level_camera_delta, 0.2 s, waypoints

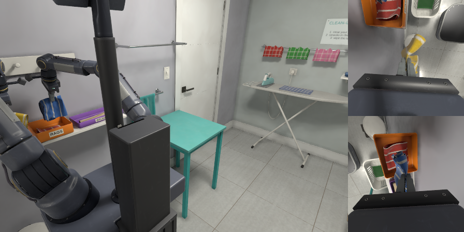R -676 354 1034, -27 93 25, -67 -37 64, 3. L -741 355 800, -15 98 14, 70 20 -68, 3. Base. Camera 796, 0 40 92, 100 -1 0

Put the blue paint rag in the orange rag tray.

R470503507504500504501 L500500500500500500501 B500500500
